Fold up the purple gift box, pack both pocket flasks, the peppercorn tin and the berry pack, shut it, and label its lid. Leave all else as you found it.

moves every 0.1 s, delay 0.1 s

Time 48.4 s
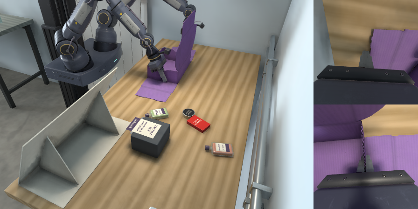C539 R515674514542589484463500407002e437564534 L552676616501600504463505407000e487577634

hold
hold
L499501495501500500500
L499499491500501500500
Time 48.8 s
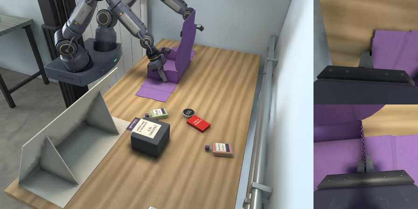C539 R515674514542589484463500407002e438564534 L552676616502600505463505407000e487577633

L498491488492501503500
L497482491485500506500
L496476490482500507500
L495476488482500507500
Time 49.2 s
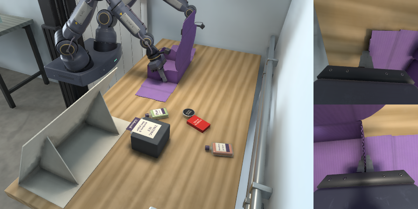C539 R515674514542589484463500407002e437564534 L551670612494599487463486408000e487578639

L494481485482500507500
L493488483482500507500
L493494481481500507500
L492498481481500507500
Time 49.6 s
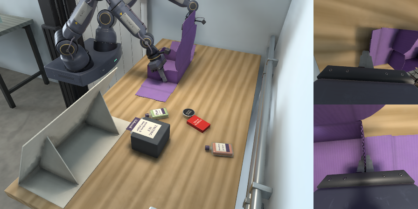C539 R514674514542589484463500407002e438564534 L549664605483589458467455417000e488581646

L493503483481500507500e508520519
L494507487482500506500
L494516487485497503500
L493521484488495499540
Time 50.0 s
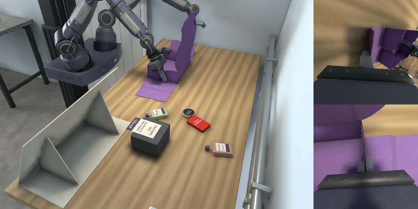C539 R514674514542589484463500407002e438564534 L548667602479577440472436429000e491589654

L491505480491494496540
L488488476496494494540
R500512504 L486477470503495491540
L490471475510495489540
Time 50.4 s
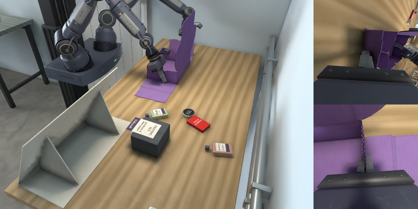C539 R514674513542589484463500407002e437564533 L544661592494576435471436429020e485581656

L489476473514497491540
L489481473514499493540
L493490483509500496536
hold
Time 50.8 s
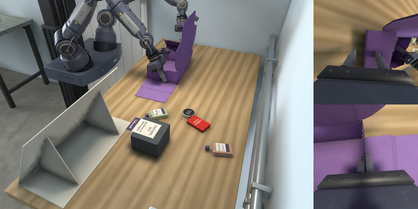C539 R514674513542589483463500407003e438564534 L540655584502585447468451419077e478569647

L499500500
L499500500
hold
L496503492499501501490
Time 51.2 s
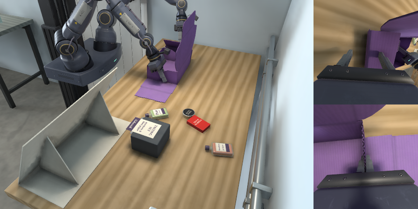C539 R514674513542589483463500407002e438564534 L540655584502585447468451419078e478569647

L488508473493500503500
L483510461490500504482
L486504467495500502500
L490500478503500499500
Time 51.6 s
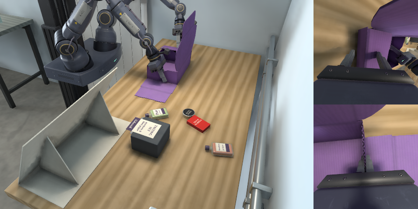C539 R514674513542589483463500407002e438564534 L535657570499580440470442424060e481572646

L493501484510500496500
L494504488515500494496
L496505490517499491500
L497507492517499489490
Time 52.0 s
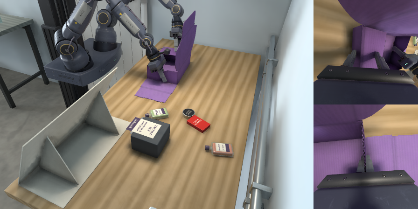C539 R514674513542589483463500407003e438564534 L533659567509591459466464413052e477566635

L498510495516499489500
L498513495515499490480
L499518497515500490500
R499512503500499500537 L498522495512501491490
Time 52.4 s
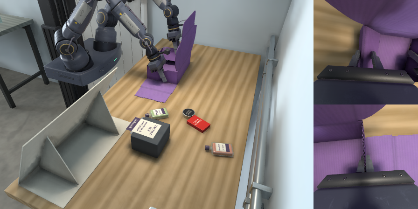C539 R514674513542589483463500407003e438564534 L534661569524595480464490407031e471561621

L498525497508501494490
L499527499504500497482
L501523502
L500517503499500501500
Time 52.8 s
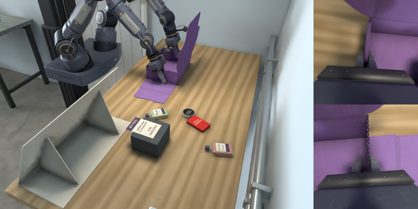C539 R514674514540590484463500407038e438565533 L534669569531594488463501407010e470562614

R500510500499500498500 L500511503
R500506500 L501508503
R500497499
R500483500499500499500 L501505503
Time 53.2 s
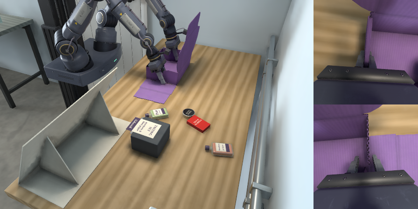C539 R514674513540590484463500407040e437564534 L534671569530595488463500407009e472563613

R499465501500500502500 L500509503
R497454500501500506500 L499512502
R496452495502500508500 L498513501
R493461486502500508500 L498516501
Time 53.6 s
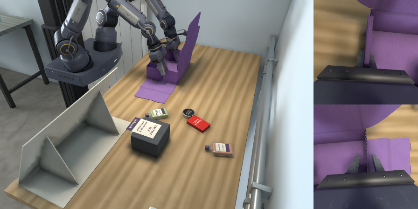C539 R513656513533593485463498407040e429558531 L535673570530595488463500407009e473564613

R488475470503500508500 L499518501
R484489459503500509460 L499519501
R483497454502500509500 L499519501
R483500456502500508500 L499519501
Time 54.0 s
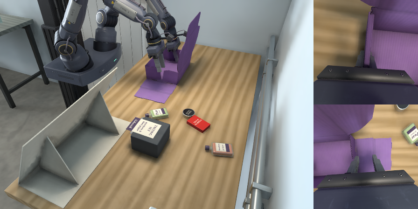C539 R506649496521597489464497407040e426558521 L535674570529595489463500407010e474565613

R483504455502501508500
R483510457502501509500
R485521462502500509500
R487531467502500509500 L500518501
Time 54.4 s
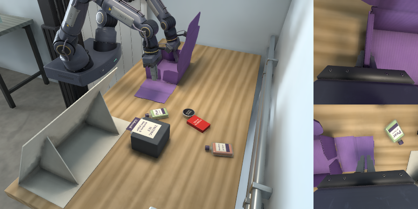C539 R499654478508599493463496407000e430563511 L534674570529595489463500407010e474565613

R488538471502500509500e522524486
R490538478501500507500
R495534489
R499527497 L500516501
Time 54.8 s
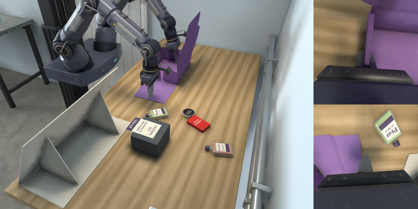C539 R494671468498600495464495407000e438572505 L534674570528595489463500407010e474565613

R500518501500500500500 L500510501
R500510501 L500507501
L500506501
hold
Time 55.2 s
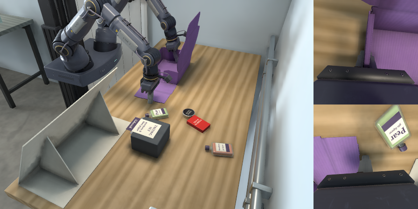C539 R495676468498600495464495407000e440574505 L534674570528595489463500407010e473565613

hold
hold
hold
hold
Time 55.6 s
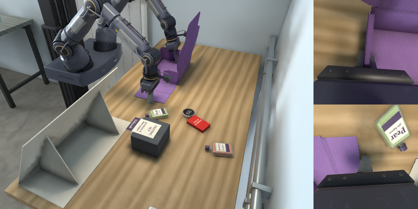C539 R495676468498600495464495407000e439574505 L534674570528595489464500407010e473565613

R500499502
hold
R499500501
R499500500
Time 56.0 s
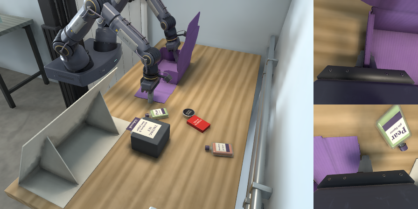C539 R495676469498600495464495407000e439574505 L534674570528595489464500407010e473565613

hold
L500505501
L500502501
L500503501
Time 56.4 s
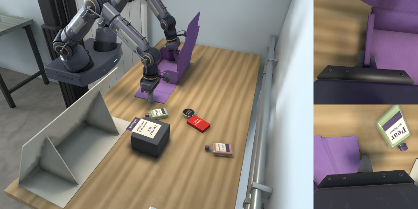C539 R495676468498600495464495407000e439574505 L534674570528595489464500407010e473565613

L500507501
L500511501
L500515501
L500518501
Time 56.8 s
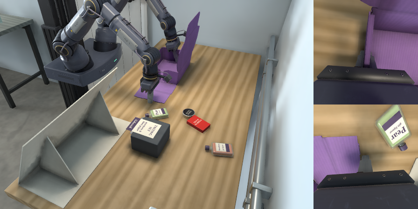C539 R494676469498600495464495407000e440574505 L535674570529595489463500407010e473565613

L500519501
L500520501
hold
hold
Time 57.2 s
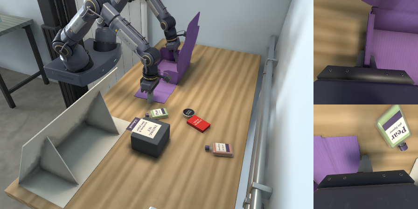C539 R494676469498600495464495407000e440574505 L534674570528595489463500407010e474565612

hold
L500516501
L500509501
L500506501
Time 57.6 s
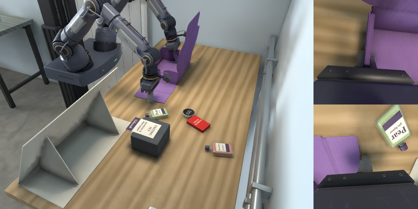C539 R495676469498600495464495407000e440574505 L534674570528595489463500407010e473565613

hold
hold
hold
R499500507500501500500 L500506500
R498501512500502500500
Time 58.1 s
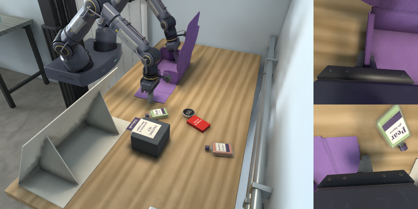C539 R495676469498600495464495407000e439574505 L534674570528595489463500407010e473565613

R499498510
R500494505 L500506501
R501486506
R502480508
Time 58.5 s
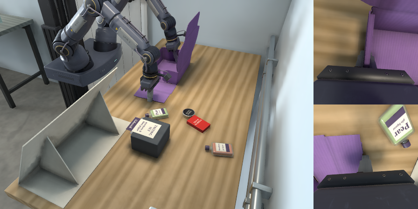C539 R494673471498600494462494408000e438572507 L534674570528595489463500407010e473565613

R503478512503500499500
R504480514505500498500
R505484514506499497500
R504490511506499497500
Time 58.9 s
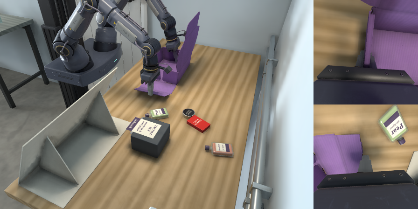C539 R495665474499600498462498408000e435568507 L534674570528595489463500407010e473565613

R498505497503500499500
R493520483499500501500
R493530483496500502500
R496532492495500502500
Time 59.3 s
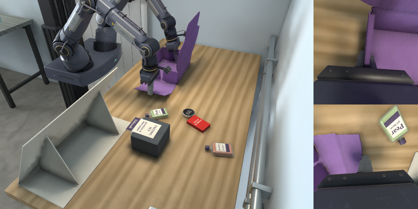C539 R494669471500600499462499408000e437571505 L534674570528595489463500407010e473565613

R500519502
R502503508
R503492510507500497500
R503482508514500494500
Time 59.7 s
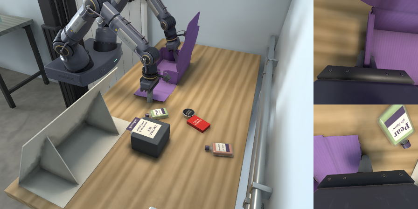C539 R494676471498600497462496408000e438573504 L534674570528595489463500407010e473565613

R503476509518500492500
R504477511518499492500 L500506500
R505482514519500493500
R506488517518500493500
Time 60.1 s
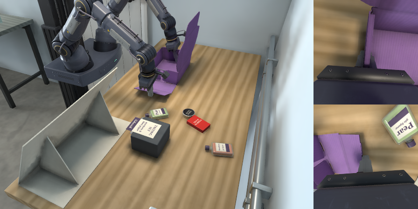C539 R496667475509597522463524410000e430572495 L534674570529595489463500407010e473565613

R507494519518500492500
R507498519519500492500
R506502516519500493500
R504507513518500493500
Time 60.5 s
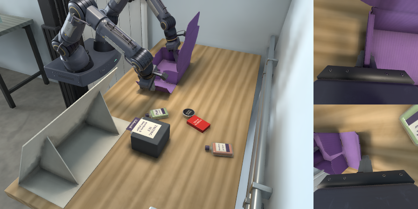C539 R499664482520585548468552421000e428577487 L534674570529595489463500407010e473565613

R504516513513502491500
R505521516508505490540
R501500502500500500505 L500500501500500500500
R500500501500500500500
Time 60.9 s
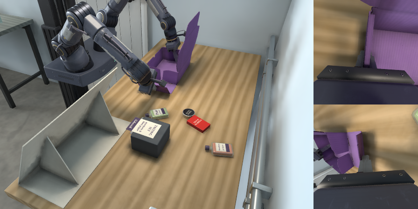C539 R499666483525578558471563428000e427580483 L534674570528595489463500407010e473565613

hold
hold
hold
R499499501503500499500 L499502499
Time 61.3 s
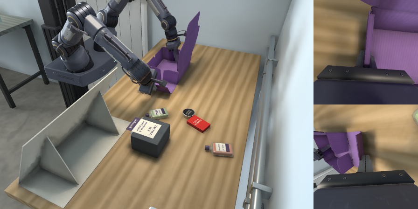C539 R500666483525577558471563428000e427579483 L535674571527596490463500407010e473565613

R499496503506499498500 L499504499
R502493509504499499500 L499505499
R505493515
R505504515500500499500
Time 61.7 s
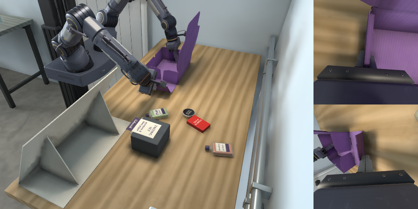C539 R500664485526573563472568432000e427580482 L535674571527596489463500407010e474565613

R503516509500501498500
R501521505499503498500
R500517504498505496540
R501497508497506494540
